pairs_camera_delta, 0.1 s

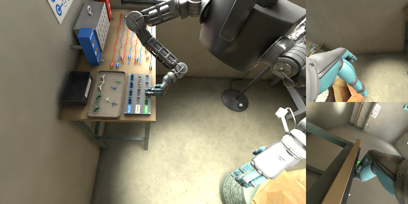R -31 -58 809, -99 13 7, 7 83 -55, 0, tips 15 41 124, 16 54 126, 7 44 66, -10 42 58. L 312 207 493, -5 50 87, 78 -52 34, 96, tips 15 12 123, 21 -106 124, 4 -106 125, -13 -107 122. Camera 700, 5 -50 -87

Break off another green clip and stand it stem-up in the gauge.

R: position x=+0 y=+0 z=+1 rotation rx=+0.1 ry=+0.1 rz=-0.1 thumb thumb_x=+0 thumb_y=-4 thumb_z=+0 index index_x=-1 index_y=+3 index_z=+0 middle middle_x=+0 middle_y=+0 middle_z=+2 ring ring_x=+0 ring_y=+0 ring_z=+2 | L: position x=+0 y=+0 z=+0
